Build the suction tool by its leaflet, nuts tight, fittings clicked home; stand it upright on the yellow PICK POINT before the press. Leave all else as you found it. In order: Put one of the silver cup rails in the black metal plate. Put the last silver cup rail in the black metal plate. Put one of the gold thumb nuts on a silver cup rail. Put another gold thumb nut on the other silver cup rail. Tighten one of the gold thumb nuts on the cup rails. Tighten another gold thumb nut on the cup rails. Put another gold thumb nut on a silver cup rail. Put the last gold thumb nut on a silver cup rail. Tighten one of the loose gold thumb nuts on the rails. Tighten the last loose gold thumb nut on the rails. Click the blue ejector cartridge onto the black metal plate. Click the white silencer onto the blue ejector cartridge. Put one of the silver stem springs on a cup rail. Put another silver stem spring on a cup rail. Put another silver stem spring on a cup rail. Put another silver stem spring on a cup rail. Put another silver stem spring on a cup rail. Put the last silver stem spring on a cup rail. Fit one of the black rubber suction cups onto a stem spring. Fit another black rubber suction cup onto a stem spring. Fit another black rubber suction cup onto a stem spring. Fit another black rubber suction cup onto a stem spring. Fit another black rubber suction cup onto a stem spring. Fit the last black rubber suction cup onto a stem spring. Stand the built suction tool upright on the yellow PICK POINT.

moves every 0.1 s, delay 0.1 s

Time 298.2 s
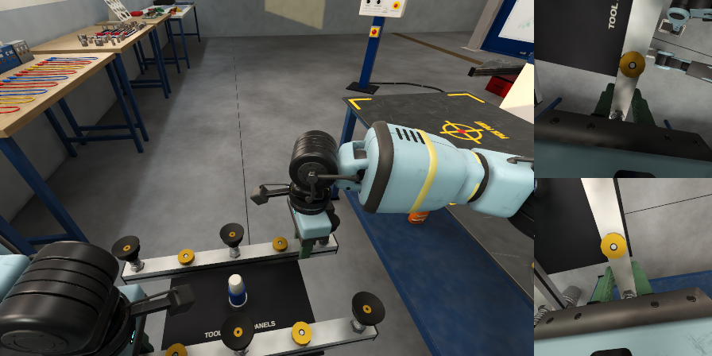C539 R515604324500600499485501599030e590548302 L455604275500600500515500401030e378551262 E491539

B548500500
B557500500
B559500500
B555500500
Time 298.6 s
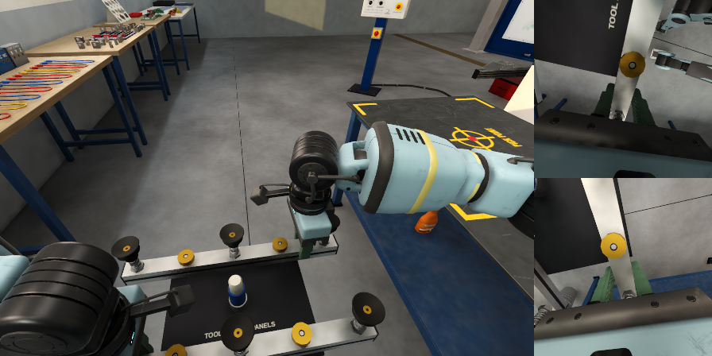C539 R515604324500600499485501599030e590548301 L455604275500600500515500401030e378551261 E491539

B546500500
B535500500
B520500500
B509500500
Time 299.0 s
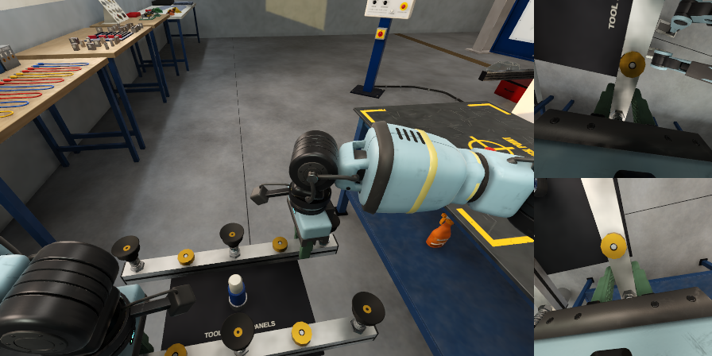C540 R515604324500600499485501599030e590548300 L455604274500600500515500401030e378551260 E491539

B512500500
B526500500
B542500500
B553500500
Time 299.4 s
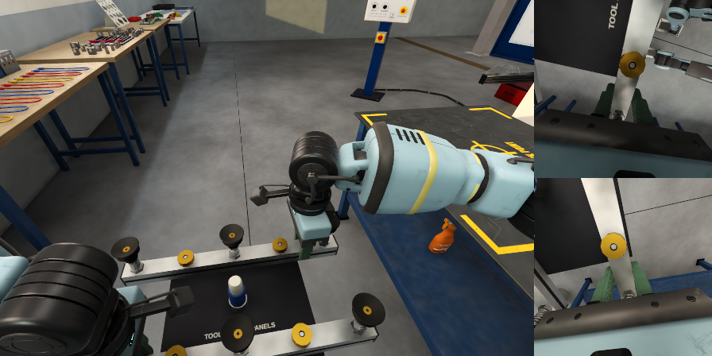C539 R515604324500600500485500599030e590548303 L455604275500600501515501401030e378552264 E491539

B558500500
B557500500
B551500500
B541500500
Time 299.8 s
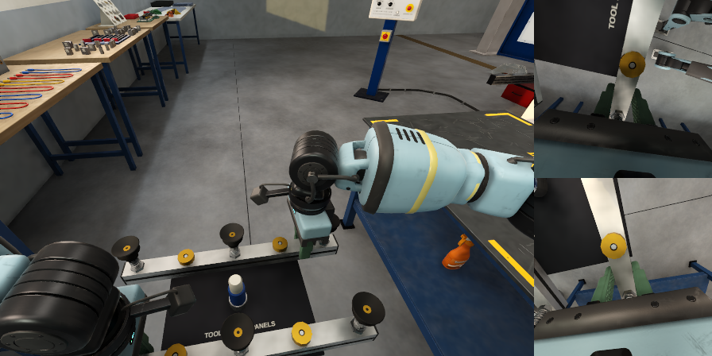C539 R515604324500600499485501599030e590548301 L455604275500600500515500401030e378551261 E491539

B527500500
B512500500
B508500500
B518500500
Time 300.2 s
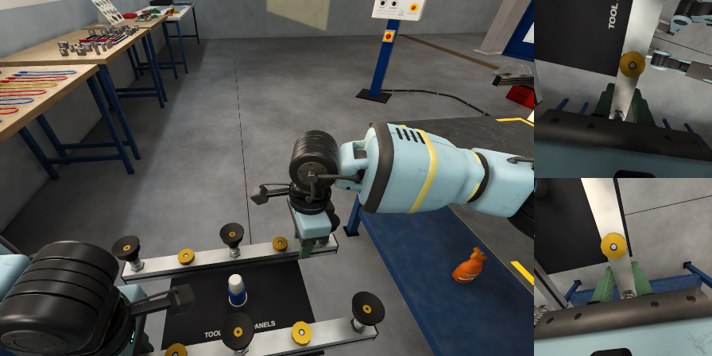C540 R515605324500600499485501599030e590548300 L455604274500600500515500401030e378551260 E491539

B534500500
B549500500
B557500500
B558500500
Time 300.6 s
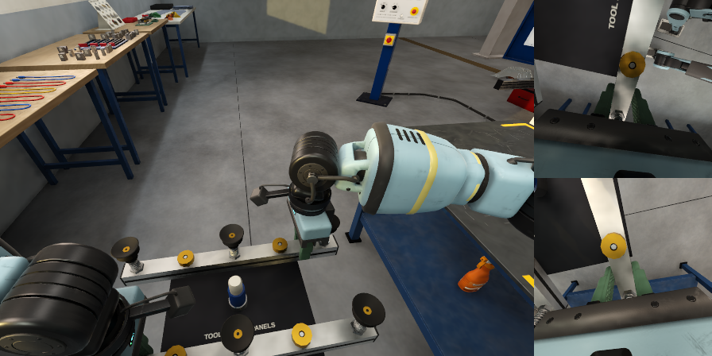C539 R515604324500600499485501599030e590548304 L455604275500600500515500401030e378551265 E491539

B555500500
B546500500
B534500500
B520500500
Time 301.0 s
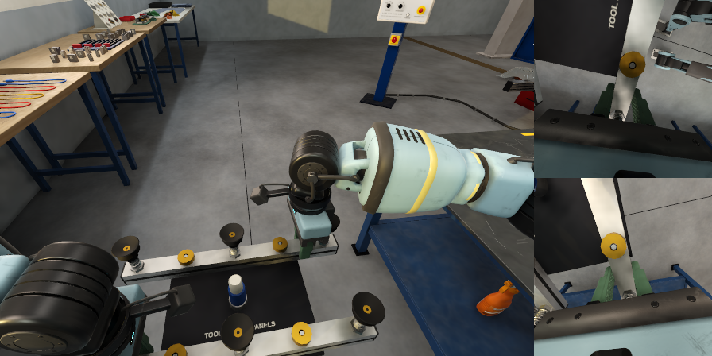C540 R515604324500600499485501599030e590548302 L455604274500600500515500401030e378551262 E491539

B509500500
B512500500
B526500500
B542500500
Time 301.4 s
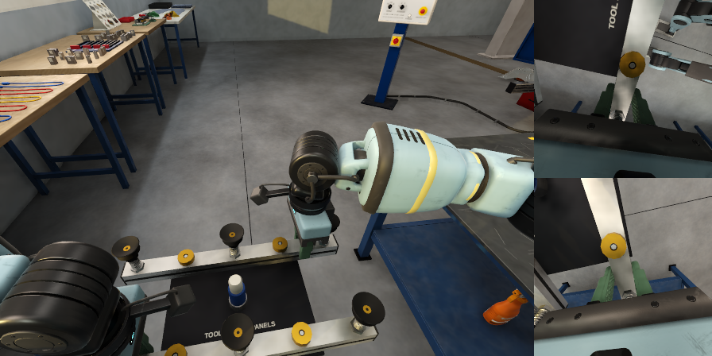C539 R515604324500600500485500599030e589548305 L455604275500600501515501401030e378551265 E491539

B553500500
B558500500
B557500500
B551500500
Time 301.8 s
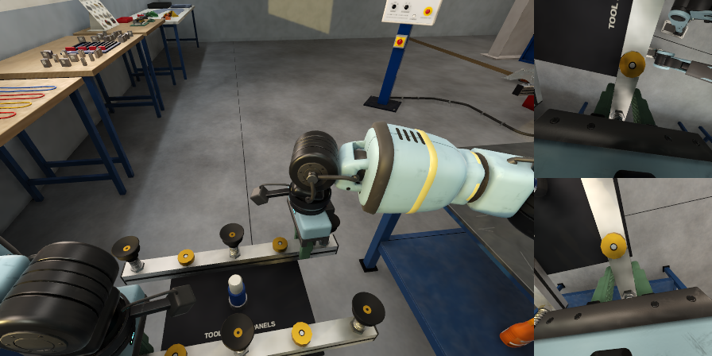C539 R515604324500600499485501599030e590548304 L455604275500600500515500401030e378551264 E491539

B541500500
B528500500
B512500500
hold
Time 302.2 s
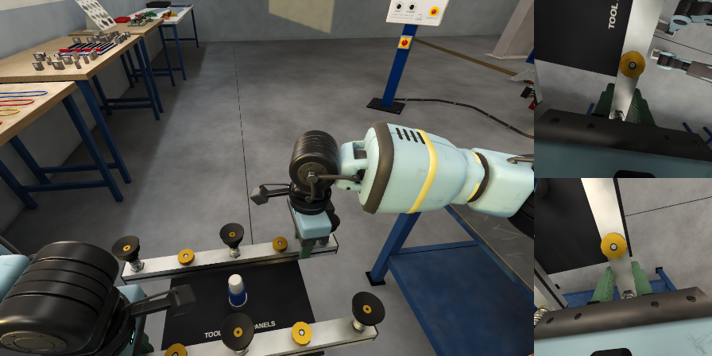C540 R515605323500600499485501599030e590548300 L455604274500600500515500401030e378551260 E491539

hold
hold
hold
hold
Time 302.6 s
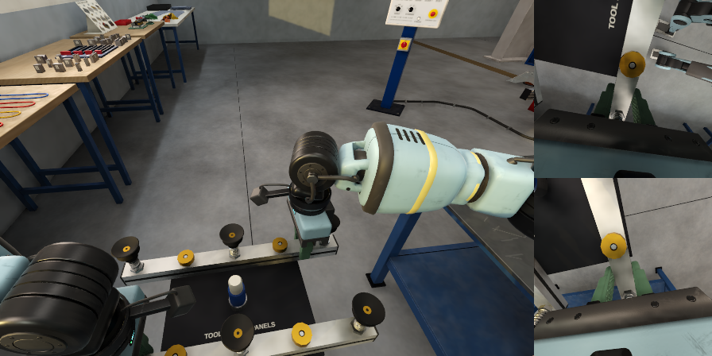C539 R515604324500600499485501599030e590548302 L455604275500600500515500401030e378551262 E491539

hold
hold
hold
hold
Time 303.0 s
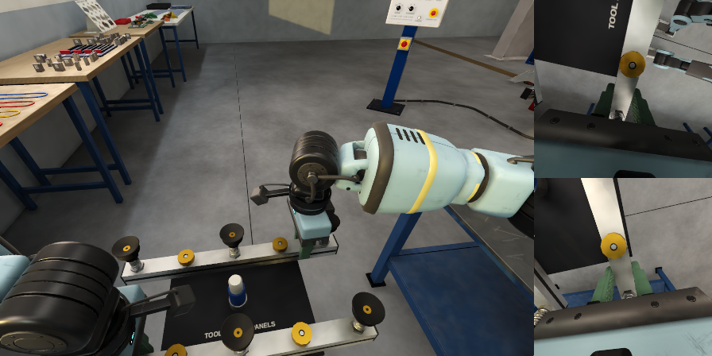C539 R515604324500600499485501599030e590548301 L455604275500600500515500401030e378551262 E491539

B502500497
B510500486
B522499470
B534499454
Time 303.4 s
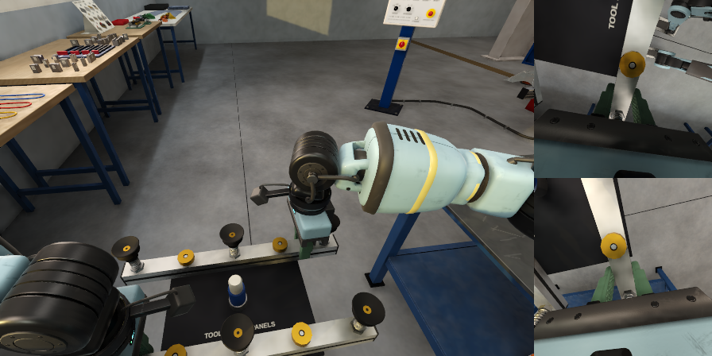C539 R515604324500600499485501599030e590548302 L455604275500600501515500401030e378551263 E491539

B543498442
B549497434
B550497431
B549497432
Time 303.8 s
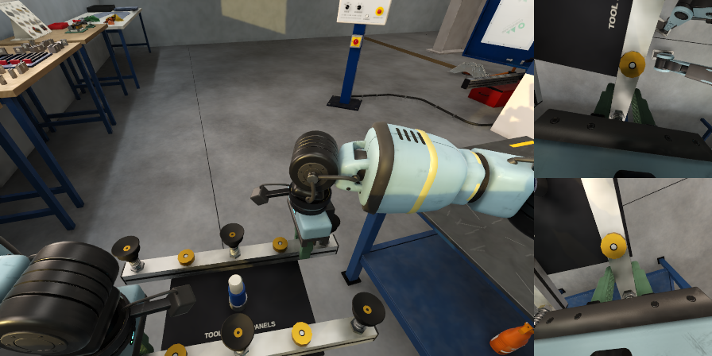C539 R515604324500600499485501599030e590548301 L455604275500600500515500401030e379551262 E491539

B544497439
B536498450
B526499464
B514500481
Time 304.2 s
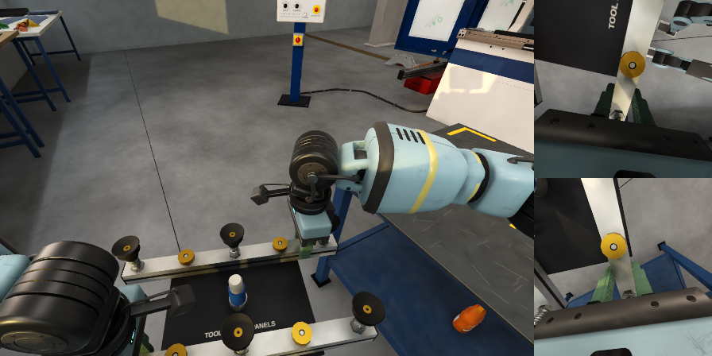C540 R515604324500600499485501599030e591548300 L455604274500600500515500401030e379551263 E491539

B506500490
B510500485
B521499470
B534498454
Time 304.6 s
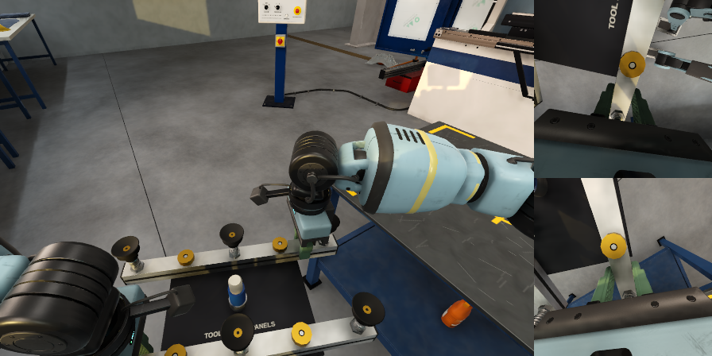C539 R515604324500600499485501599030e590548302 L455604275500600501515500401030e378551263 E491539

B543498441
B548498433
B549497431
B548497434
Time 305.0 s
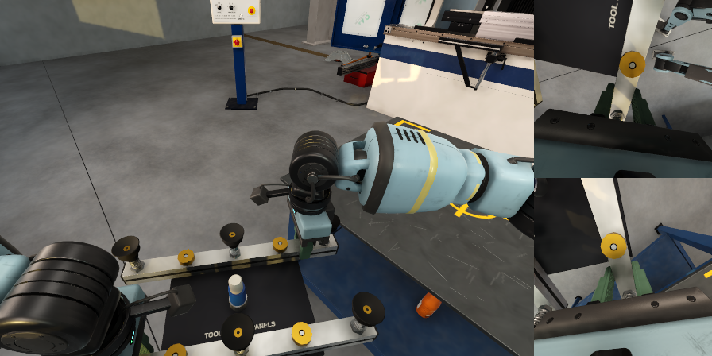C539 R515604324500600499485501599030e590548301 L455604275500600500515500401030e378551261 E491539

B543497440
B535498450
B525499464
B513500481
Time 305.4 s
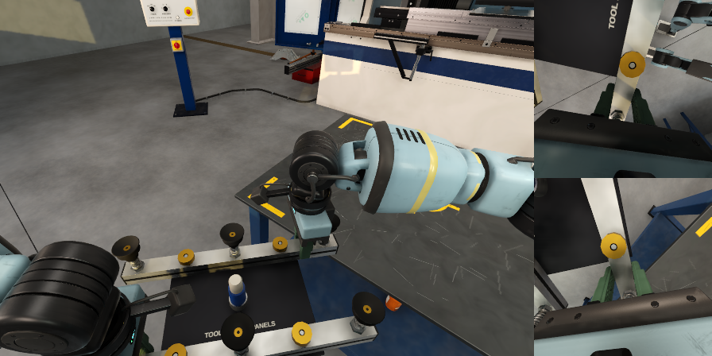C540 R515604324500600499485501599030e590548300 L455604274500600500515500401030e378551261 E491539

B506500491
B510500485
B522499469
B534499453
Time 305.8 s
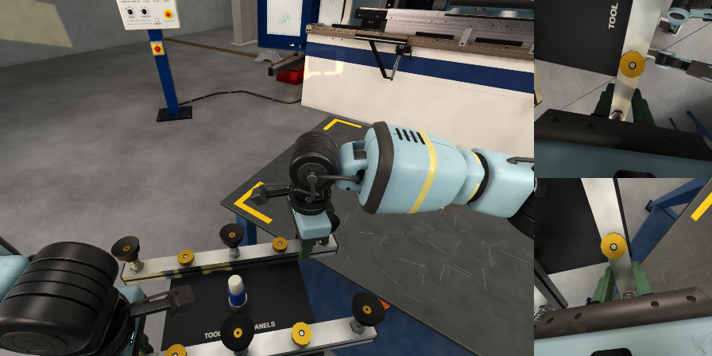C539 R515604324500600499485501599030e590548302 L455604275500600501515500401030e378551263 E491539

B543498441
B548497433
B550497431
B548497432
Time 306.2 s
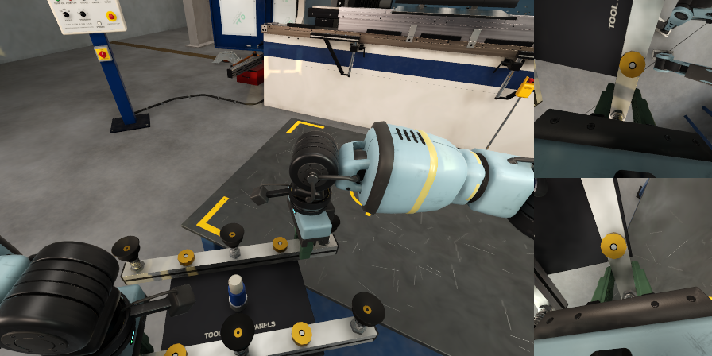C539 R515604324500600499485501599030e590548301 L455604275500600500515500401030e379551261 E491539

B543498439
B536498450
B525499464
B513499480
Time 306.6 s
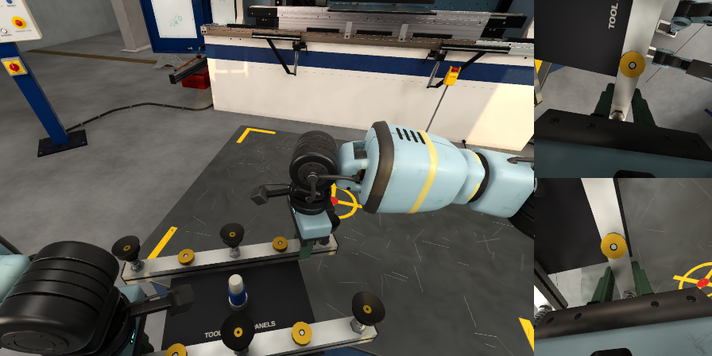C540 R515604324500600499485501599030e590548300 L455604274500600500515500401030e378551261 E491539

B506500490
B510500486
B521500470
B534499453
